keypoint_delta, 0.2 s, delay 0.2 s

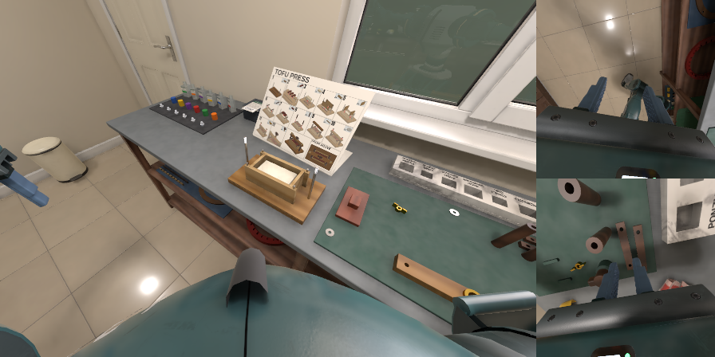R 722 378 171, 0 100 0, 59 0 80, 23. L -452 264 183, 1 100 0, 87 0 50, 60. Base. Camera 481, 0 72 69, 100 0 0

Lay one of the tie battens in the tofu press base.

R501508500501501500500500500 L500500500500500500500500500 B500500500
